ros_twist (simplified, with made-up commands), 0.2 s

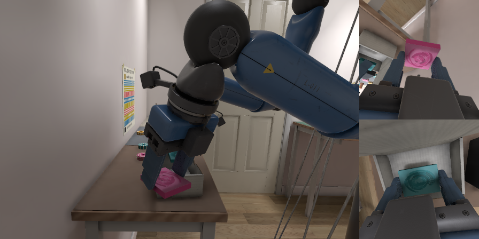R 517 3 877, 30 7 -95, 23 -97 0, 72. L 524 263 930, 28 -29 -91, 72 69 0, 53. Base. Camera 485 569 1077, 6 -98 -17, -100 -6 4

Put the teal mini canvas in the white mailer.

right_twist: {linear: {x: 0.011, y: 0.006, z: -0.082}, angular: {x: 0.00, y: 0.00, z: 0.00}}
right_gripper: {position: 0.068}
left_twist: {linear: {x: 0.000, y: 0.000, z: 0.000}, angular: {x: 0.00, y: 0.00, z: 0.00}}
left_gripper: {position: 0.048}
cmd_vel: {linear: {x: 0.000, y: 0.000}, angular: {z: 0.00}}
